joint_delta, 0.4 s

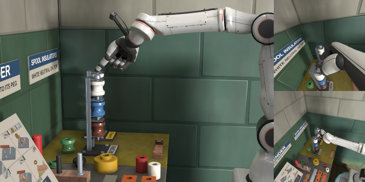R joints 6 1 94 -59 53 103, 722 -167 354, 69 4 -72, 7 -100 1, 0, tips 24 59 175, 23 77 178, 9 62 96, -14 59 85, -31 57 77. Torso joints 437. Base. Camera 311 1323 570, 17 -97 -20, -99 -17 0

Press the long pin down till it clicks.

R514413524535545414537t497468501i498530500m499501507r500497507l501497505 B500500500
